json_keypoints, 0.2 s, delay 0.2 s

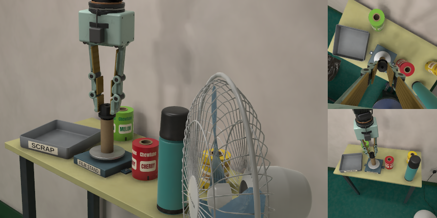R 780 493 174, 0 0 -100, 33 -94 0, 33. Camera -95 -478 590, 71 63 -31, 67 -74 3
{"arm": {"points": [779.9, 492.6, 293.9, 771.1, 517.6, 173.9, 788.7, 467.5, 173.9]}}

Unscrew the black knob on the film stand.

{"arm": {"points": [779.9, 492.6, 293.9, 768.9, 523.9, 173.9, 790.9, 461.2, 173.9]}}
